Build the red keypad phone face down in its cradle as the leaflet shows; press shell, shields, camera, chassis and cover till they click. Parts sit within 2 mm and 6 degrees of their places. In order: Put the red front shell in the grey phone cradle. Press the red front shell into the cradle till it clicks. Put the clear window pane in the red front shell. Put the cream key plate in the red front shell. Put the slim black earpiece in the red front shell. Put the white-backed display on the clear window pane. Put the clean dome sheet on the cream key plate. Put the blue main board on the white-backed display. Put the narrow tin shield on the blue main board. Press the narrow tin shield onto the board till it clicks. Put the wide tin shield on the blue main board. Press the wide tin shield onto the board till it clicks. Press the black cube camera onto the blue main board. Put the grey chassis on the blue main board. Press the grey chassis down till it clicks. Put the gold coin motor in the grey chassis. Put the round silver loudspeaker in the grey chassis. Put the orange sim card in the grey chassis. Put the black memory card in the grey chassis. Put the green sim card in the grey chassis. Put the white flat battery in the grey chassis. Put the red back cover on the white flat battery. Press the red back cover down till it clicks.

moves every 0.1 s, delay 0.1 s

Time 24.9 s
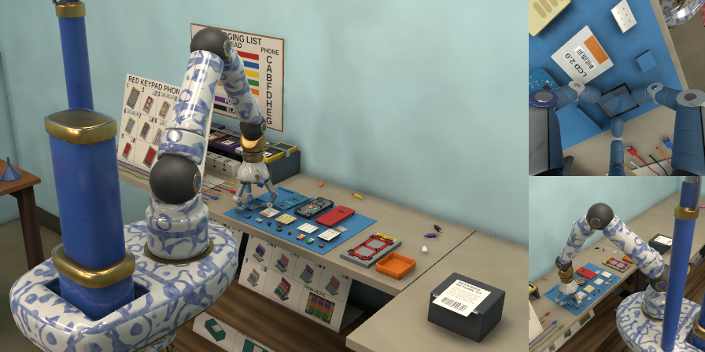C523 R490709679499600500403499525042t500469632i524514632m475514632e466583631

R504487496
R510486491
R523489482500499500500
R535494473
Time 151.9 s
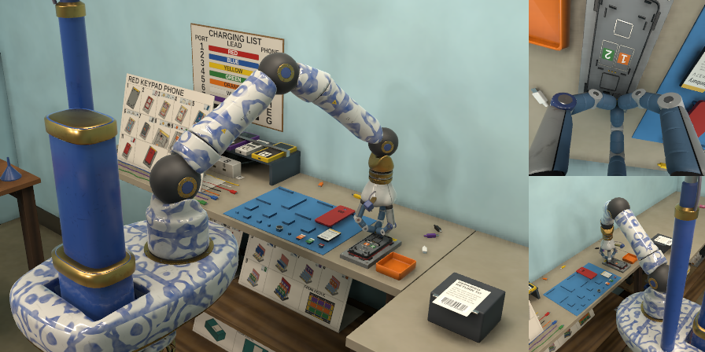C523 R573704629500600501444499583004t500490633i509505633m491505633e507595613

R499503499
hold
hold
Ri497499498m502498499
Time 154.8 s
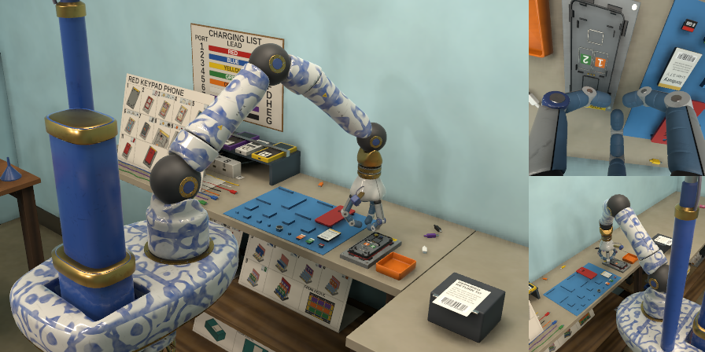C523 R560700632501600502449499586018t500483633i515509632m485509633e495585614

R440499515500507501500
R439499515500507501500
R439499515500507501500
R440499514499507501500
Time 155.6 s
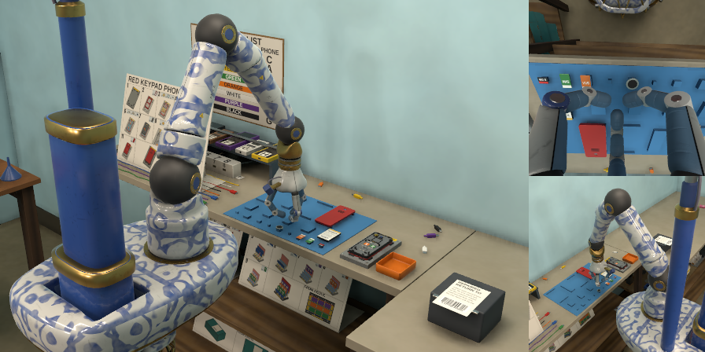C523 R511700644500600501466499594018t500483633i515509632m485509633e468572615

R493500502
hold
hold
hold
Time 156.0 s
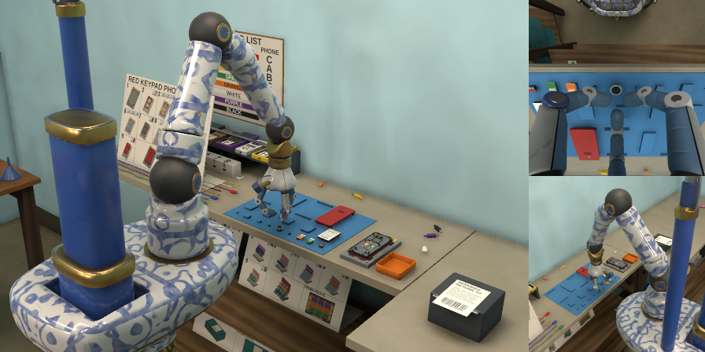C523 R509700644500600501468499595018t500483633i514509632m485509633e468572615

R500505499
R500510499
R499514499e507511515
R499515499
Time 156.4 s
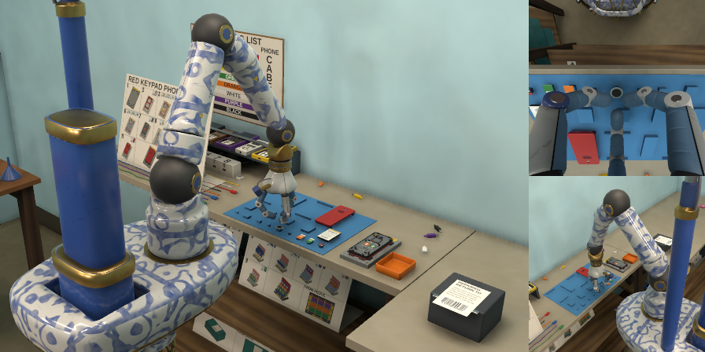C523 R509704644499600501468499595018t500483633i514509632m485509633e469574617

R499513499
R500509500
R499506499
R499504499
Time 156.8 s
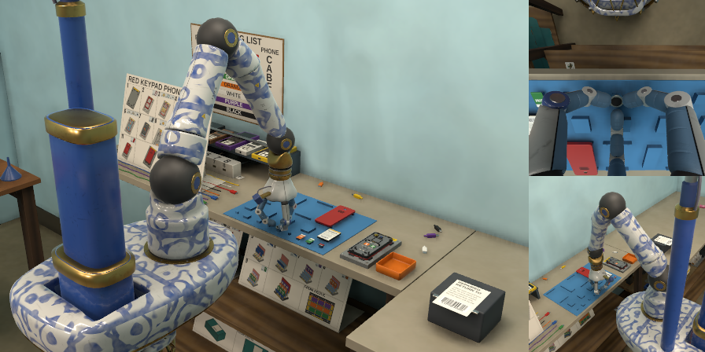C523 R509708644499600501467499595018t500483633i514509632m485509633e472576620

hold
hold
Rt500503500i498499500m503498500
Rt500505500i496497500m505497500
Rt500505500
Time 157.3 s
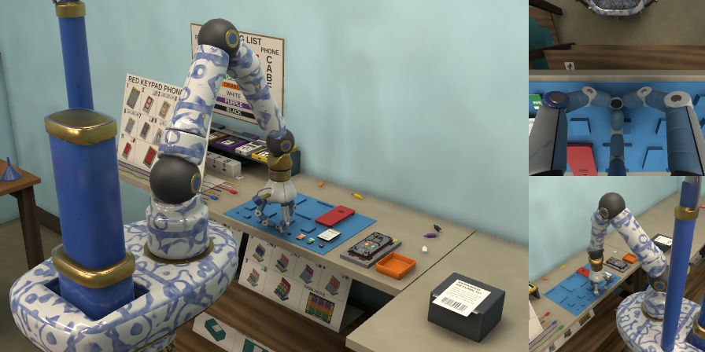C523 R509709644499600501467499595015t500485633i514508633m487508633e472576620

Rt500500499i499500500m501499499
Rt500502498i497498497m504498497
hold
Rm503498497
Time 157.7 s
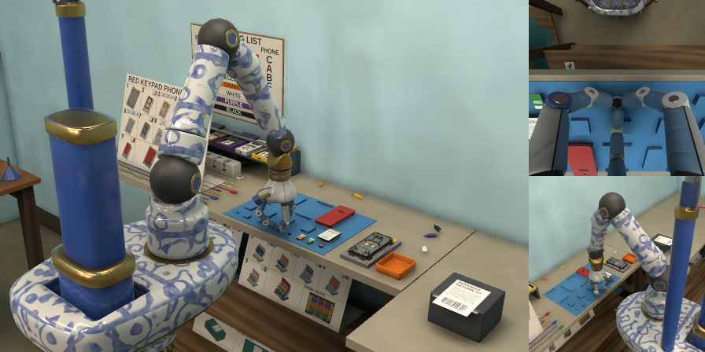C523 R509709644499600501467499595014t500485633i513508633m488507633e472576620

hold
Rm503498498
hold
hold
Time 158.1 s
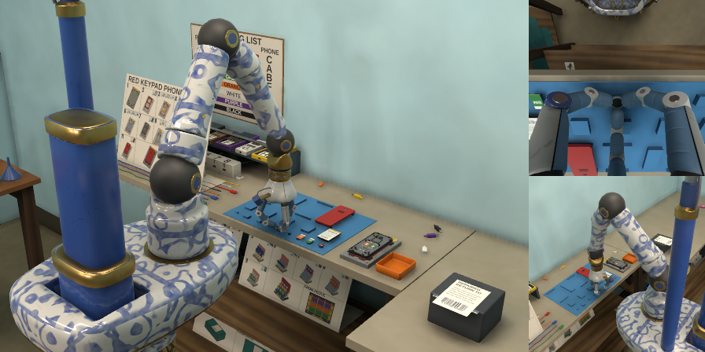C523 R509709644499600501467499595014t500485633i513508633m488507633e472576620

R499496499
R501490499
R507485497
R516484493
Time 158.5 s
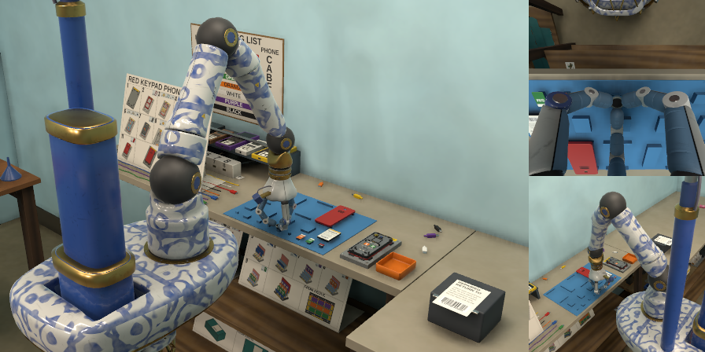C523 R510706644499600501467499595014t500485633i513508633m488507633e471575618

R533488487
R548494482
R557498478
R559500477e535519504
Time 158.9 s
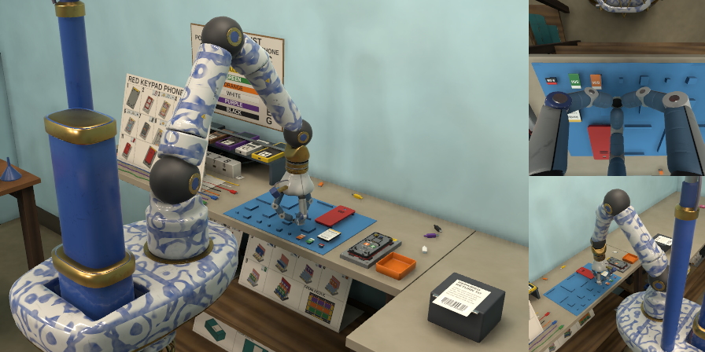C523 R526701638499600501467499595014t500485633i513508633m488507633e480576615

R560500477
R559501478
R560501477
R557501478
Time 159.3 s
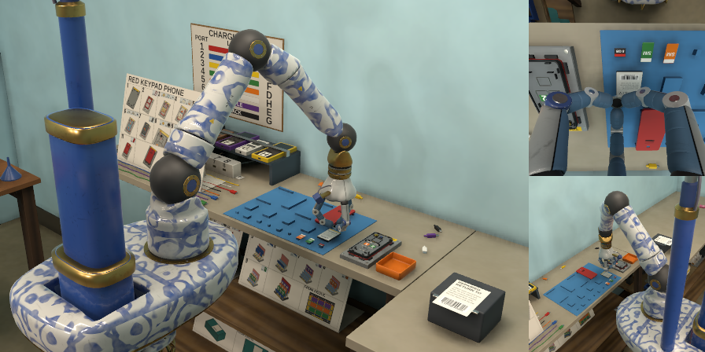C523 R553701629499600501467499595014t500485633i513508633m488507633e496585614

R544503483
R532505487
R517505493
R506504498
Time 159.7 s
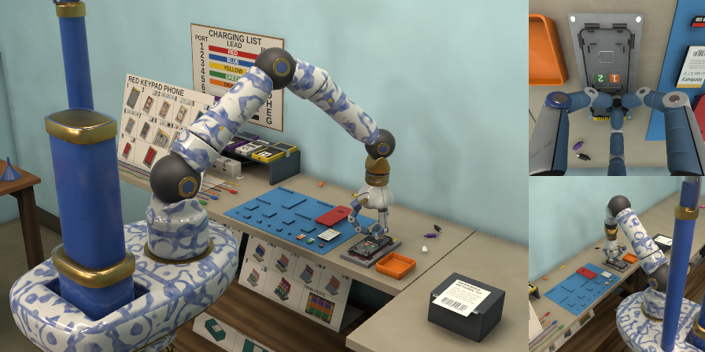C523 R572703623499600501467499595014t500485633i513508633m487507633e506593611

hold
hold
R499500499500500499500
hold
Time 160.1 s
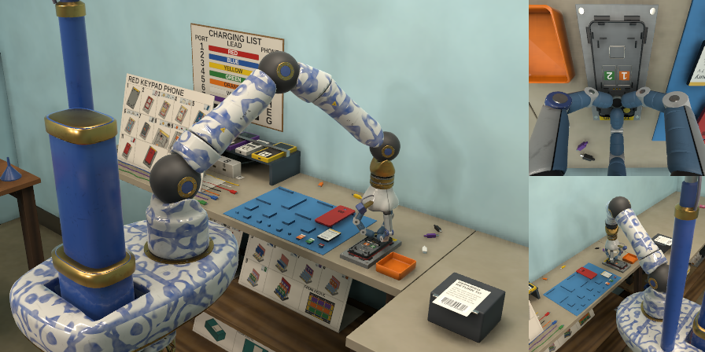C523 R573703623500600501467499595014t500485633i513508633m487507633e506593611

hold
R499502499e502507507
R499504499
R499505499
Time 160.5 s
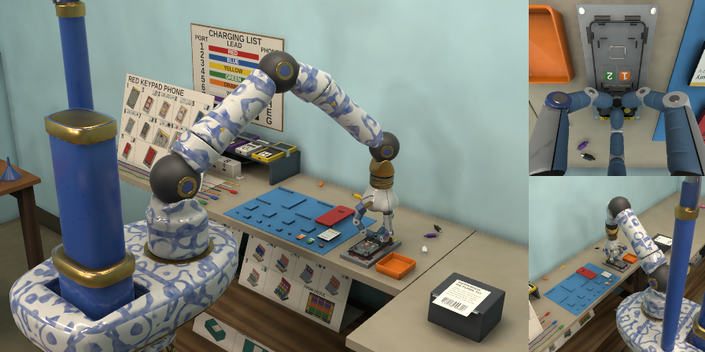C523 R573704623500600501467499594014t500485633i513508633m487507633e506594612

R500504499
hold
hold
hold
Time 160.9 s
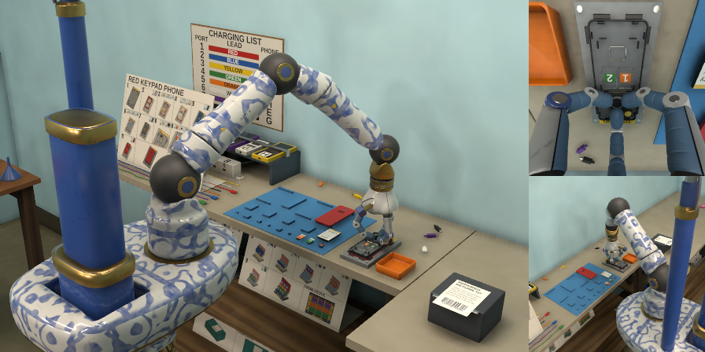C523 R573705623500600501467499595014t500485633i513508633m487507633e507594612

Rt500501499i498499499m501499499
Rt500500499i499500500m501500500
Rt500499500i501501500m499501500
Rt500498500i502501500m498501500
Rt500497501i503501500
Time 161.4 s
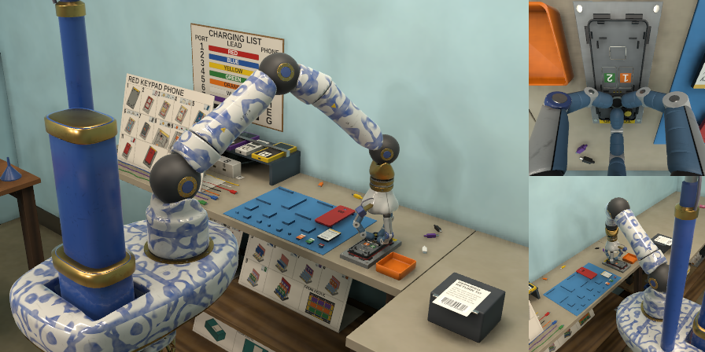C523 R573705623500600501467499595015t500485633i513508633m487508633e507594612

Rt500498500i501501500m498501500
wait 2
R499499499
R499498499
R499497499
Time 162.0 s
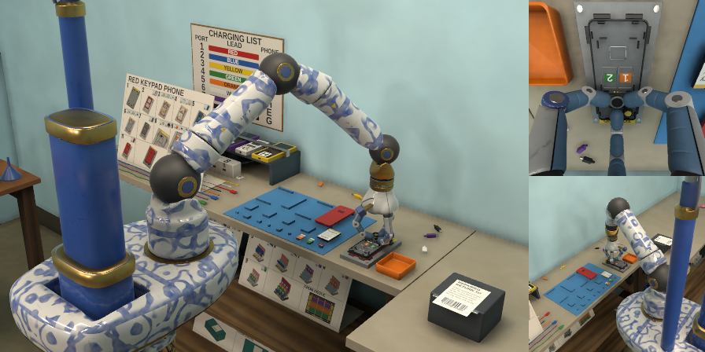C523 R573705623500600501467499595019t500482633i515509633m485509633e506594612

R499497499
hold
hold
hold
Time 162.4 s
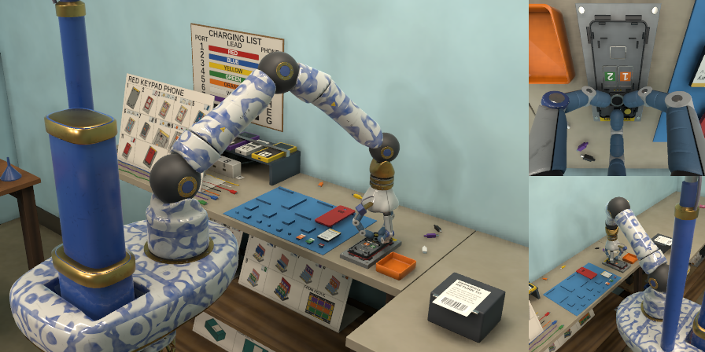C523 R573704622500600501467499595019t500482633i515509633m485509633e506594612

R499497499
R499494499t500498500i502501500m498501500
R497493500t500496500i503501500m497502500
R492493501t500497500
R478495504
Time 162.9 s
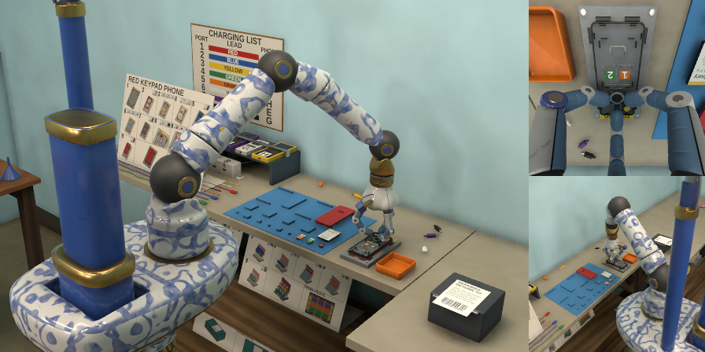C523 R572702623500600501467499595024t500480633i517510633m483510633e504591612

R464498508
R452499511
R444499512
R440499513m500500499
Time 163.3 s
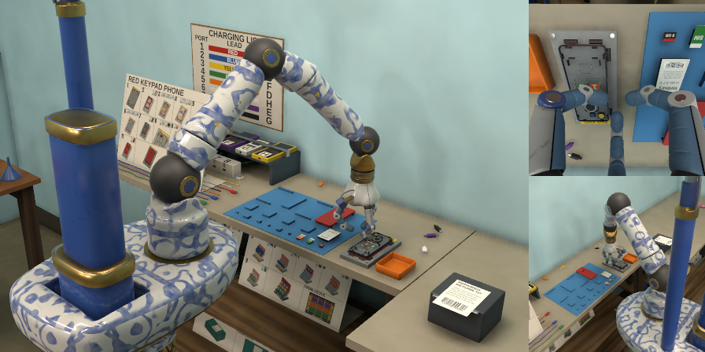C523 R555701627501600501467499595026t500479633i518510633m482511633e492582613

R440499514e468485507
R445500512e471489506
R453500510e477492504
R468500507e486496504
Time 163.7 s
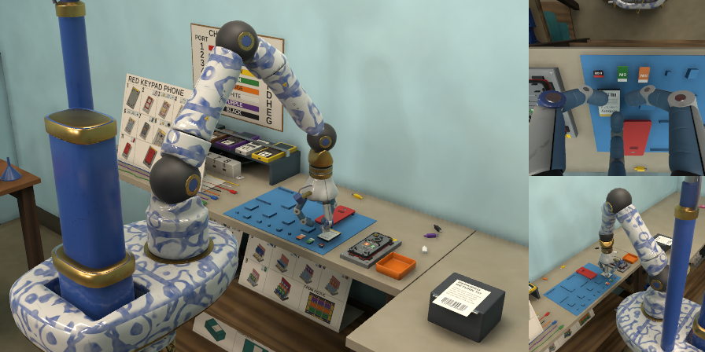C523 R530701632501600501467499595026t500479633i518510633m482510632e478574613

R483500504
R493500501
hold
hold
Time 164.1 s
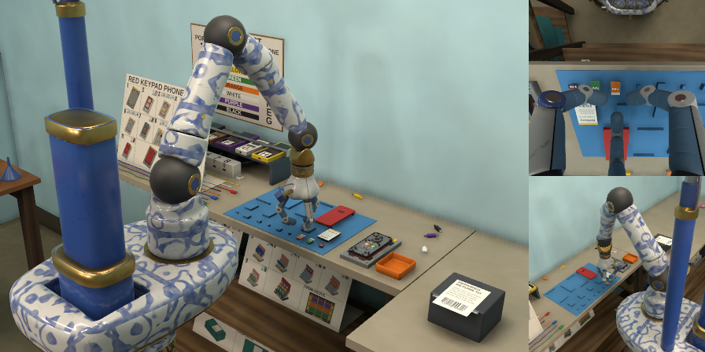C523 R523701633500600501467499595026t500479633i518510633m482510632e476573613

hold
R500505499
R499510499
R499514499500499500500
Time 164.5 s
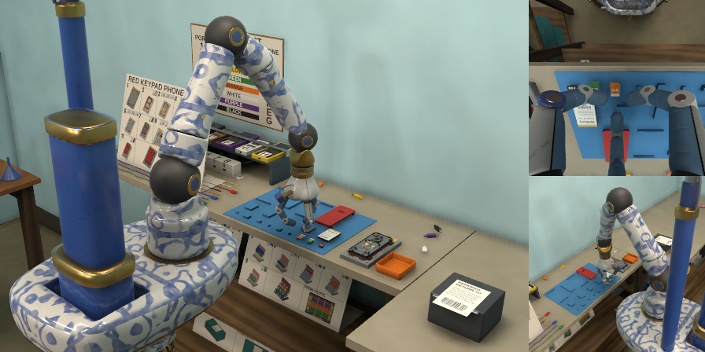C523 R523703633500600501467499595026t500479633i518510633m482510632e477575614

R499515499
R499513499
R500509499
R499506499
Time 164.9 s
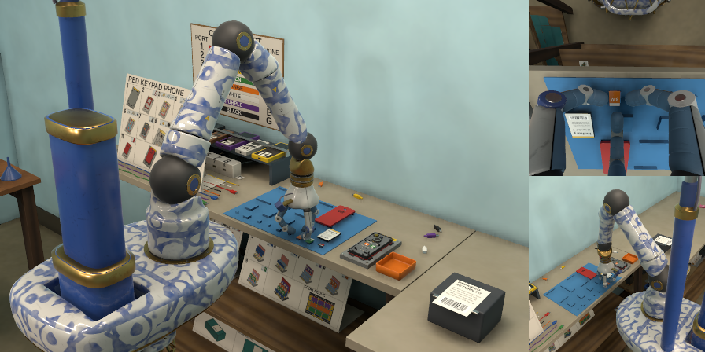C523 R523708633500600501467499594026t500479633i518510633m482510632e481577616

R499504499
hold
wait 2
Rt500505500i495497500m504498500
hold
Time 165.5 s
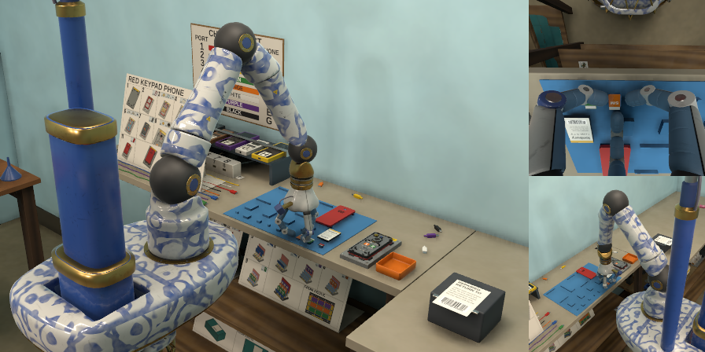C523 R523709633500600501467499594025t500479633i518510633m482510632e482578616

Rt500505500m504498500
Rt500500499i499499499m501499500
Rt500500499i498499498m501499499
Ri499500500m500499500
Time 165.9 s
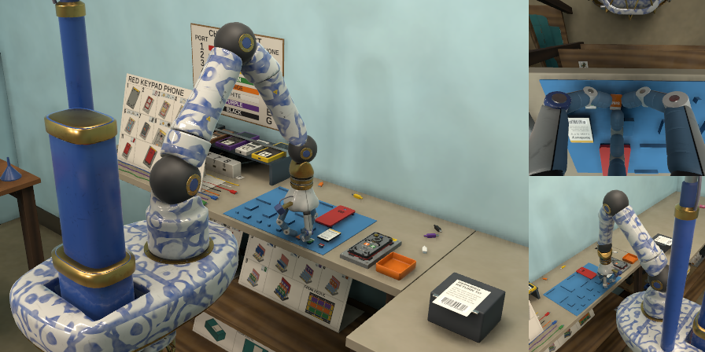C523 R523709633500600501467499594016t500484632i513507632m486508632e482578616

Rt500501500i498499499m501499499
Ri499499500
hold
Rm501500500
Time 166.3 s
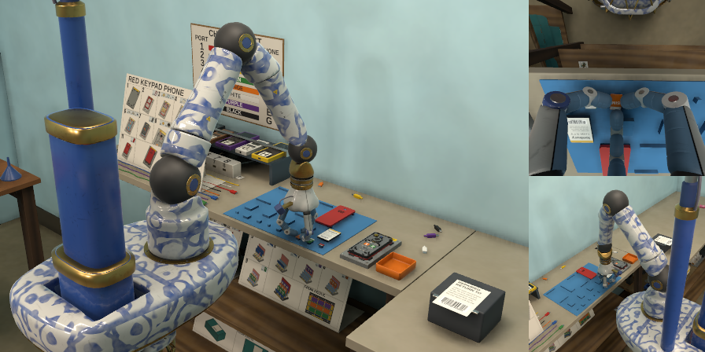C523 R523709633500600501467499594014t500484632i512507632m486508632e482578616

hold
Ri499500500
hold
R500498499
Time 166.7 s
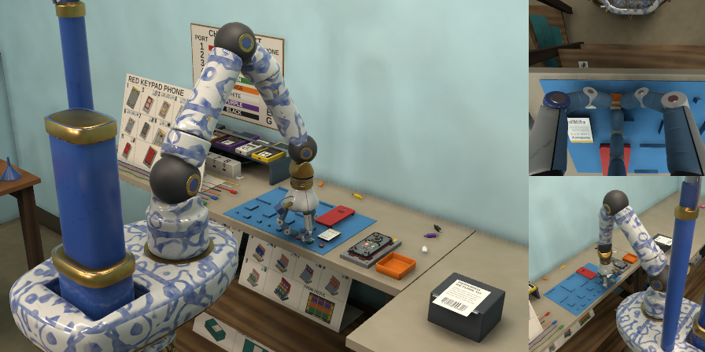C523 R523709633500600501467499594014t500484632i512507632m487508632e482578616

R500493499
R502488498
R507485496
R519486492501500500500
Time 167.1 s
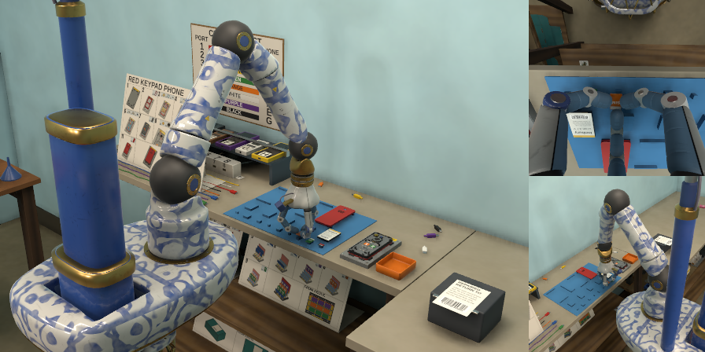C523 R524706633500600501467499594013t500484632i511507632m487508632e480576614

R533489486502500499500
R545494482502500498500e523510498
R551498479502501497500
R553501479503501497500
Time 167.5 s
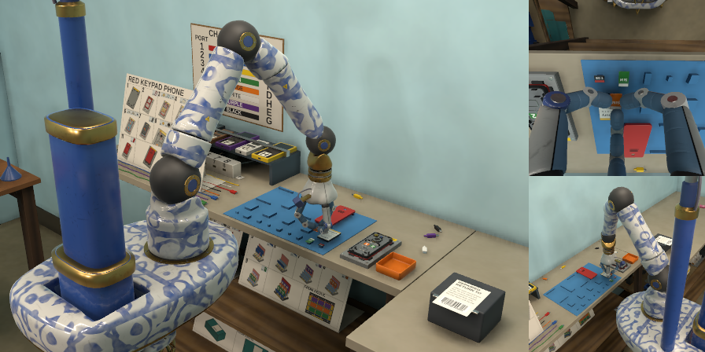C523 R541701627502600504467497594013t500484632i511507632m487508632e488578611

R553502478503500497500
R544502482
R532503487502500498500
R518504492
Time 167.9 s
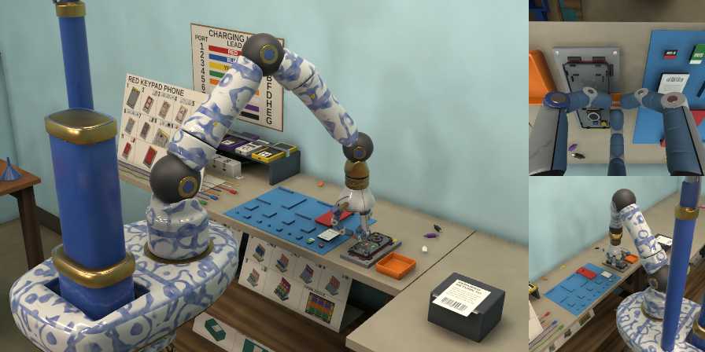C523 R562702620504600507467495594013t500484632i511507632m487508632e500584606

R507504496
R501503499
hold
hold
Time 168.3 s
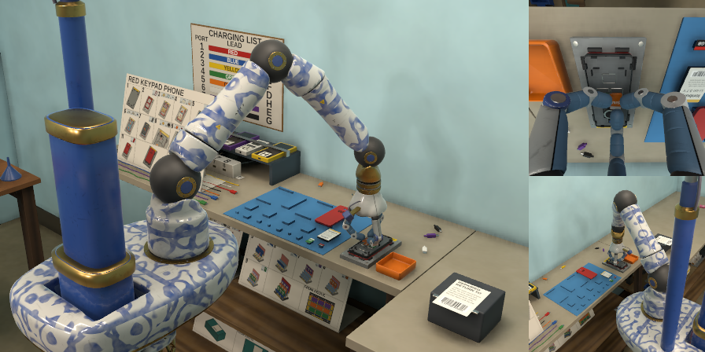C523 R566704618505600508467494594013t500484632i511507632m487508632e502586606

R499500500
hold
R499502499
R499504499500498499500
R499505500500497499500
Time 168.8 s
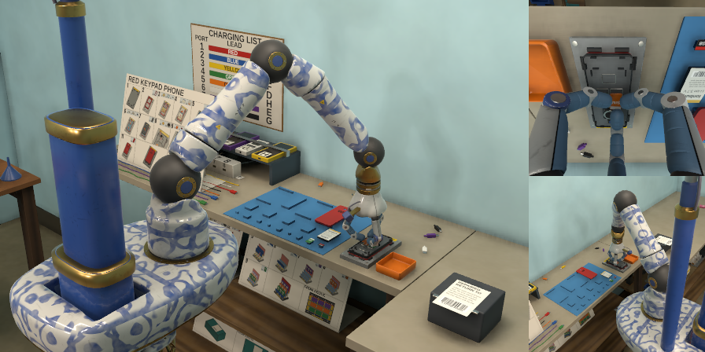C523 R566704618506600508467494594013t500484632i511507632m487508632e502586606

R499504500500498500500
hold
hold
hold
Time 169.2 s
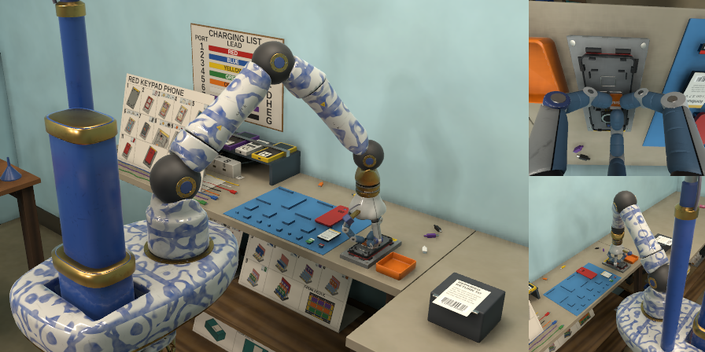C523 R566705619506600508464495593013t500484632i511507632m487508632e503586606

Ri501500500
Rt500499501i502501501m498501501
Rt500497501i504502501m497501501
Ri504503501m497502501
Rt500498500i504502500
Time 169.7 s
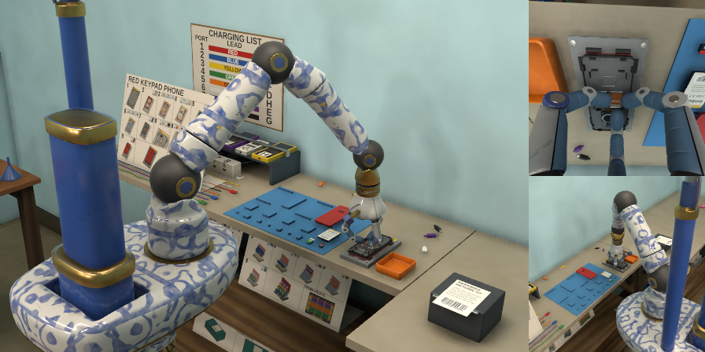C523 R566705619506600508464495593018t500482633i514508632m485509632e503586606

hold
Ri503501501
R499499499i502501501
R499498499i502501501
R499497499
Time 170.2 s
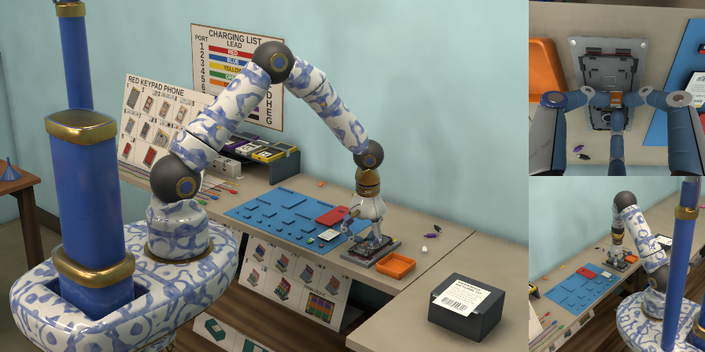C523 R566705619506600508464495593022t500481633i517509633m484509633e503586606

Ri499500500
R500499499
hold
hold
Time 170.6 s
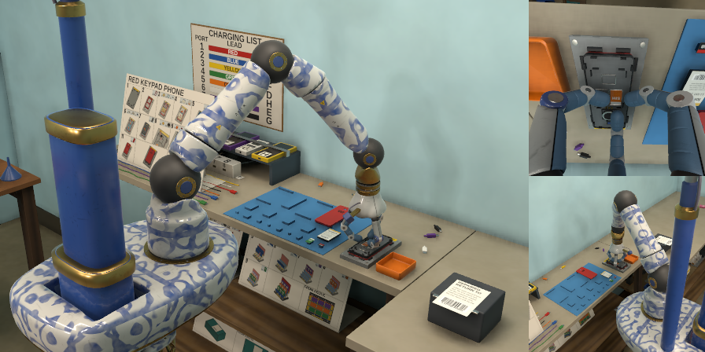C523 R566704619506600508464495593021t500481633i516510633m484509633e502586606

hold
R499497500e500504507
R498493500t500502500i498499500m502499500
R494491500500502500500t500502499i497498498m503498498
R487492500499506501500t500502500i499499500m501499500
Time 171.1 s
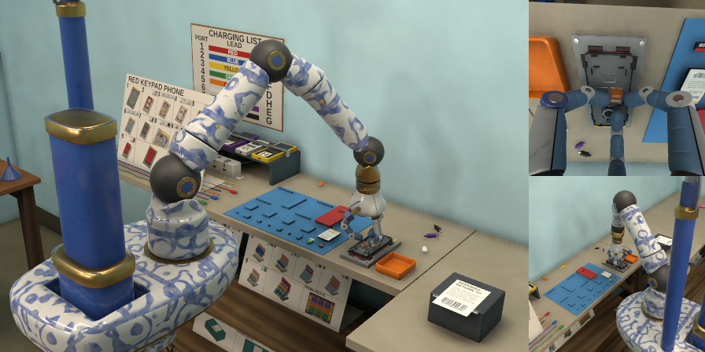C523 R565702619506600508465495593020t500482633i515509633m485509633e500584606

R470494502499516503500t500502499i497498498m503498498
R453498505498525504500t500500501i500500501m500500501
R446499506497529504500
R448499506497529504500
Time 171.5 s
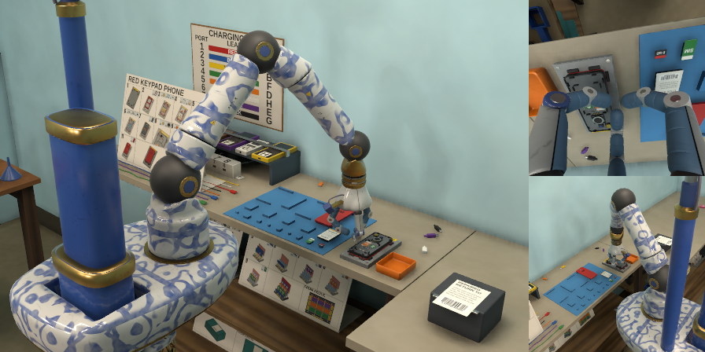C523 R550701620503600505492496600016t500484632i513508632m487508632e489578610

R464500503498520503500
R480500501499511502500
R491500500
hold
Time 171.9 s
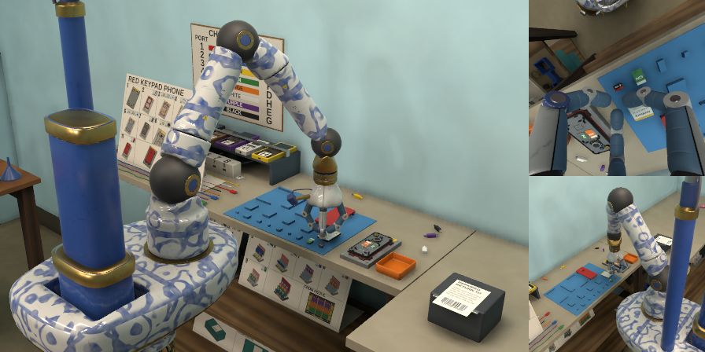C523 R537700621501600502518498598017t500483633i514508633m486508633e483576612

hold
hold
R499506499
R499511499500501500500
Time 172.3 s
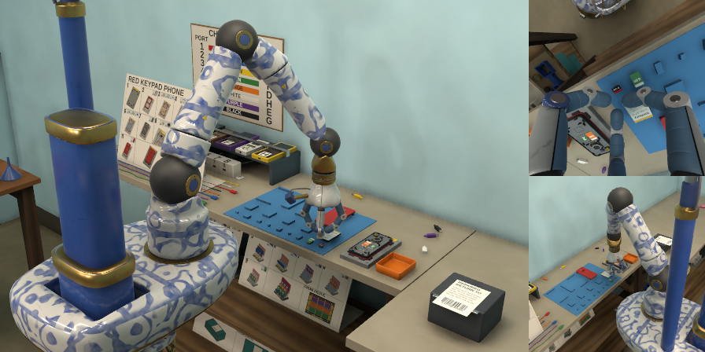C523 R536701621500600502518498598017t500483633i514508633m486508633e483576612

R499514500
R499515500
R499513499
R499510499e507510510
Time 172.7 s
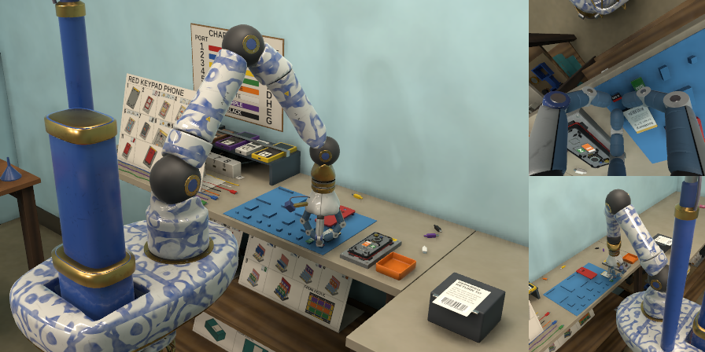C523 R536708621500600501519499598017t500483633i514508633m486508633e487579614

R499506499e505508509
R499504499e504507506
Re503505504
hold
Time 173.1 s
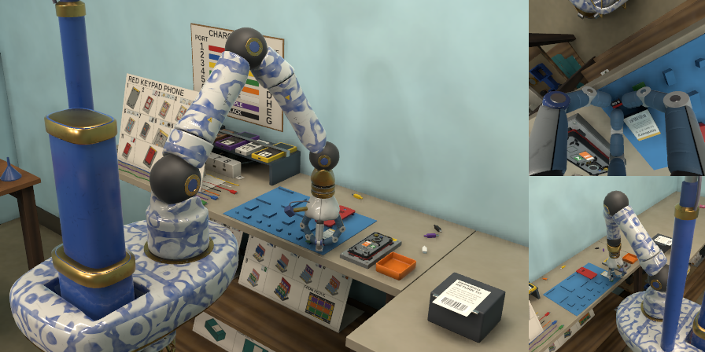C523 R536710621500600502519498598017t500483633i514508633m486508633e488581616

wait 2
Rt500505500i496498500m504498500
Rt500502499i498499499m502499499
Rt500502500i498499500m502499500
Rt500501499i499499499m501499499
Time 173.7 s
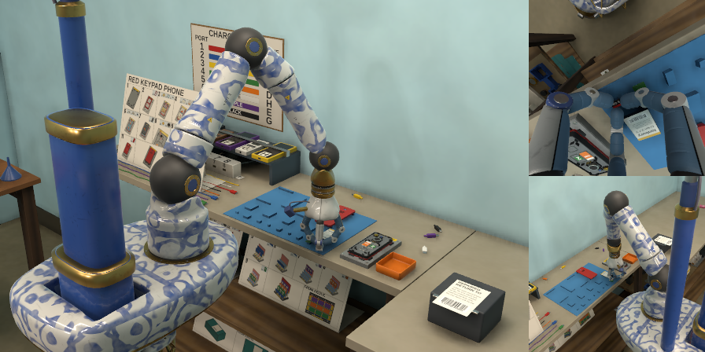C523 R536709621500600502519498598011t500486633i512507632m488507632e488581615

Rt500502499i498499499m502499499
Rt500500499i499500500m501500500
Rt500501500i499499500m501499500
Rt500501501i499499501
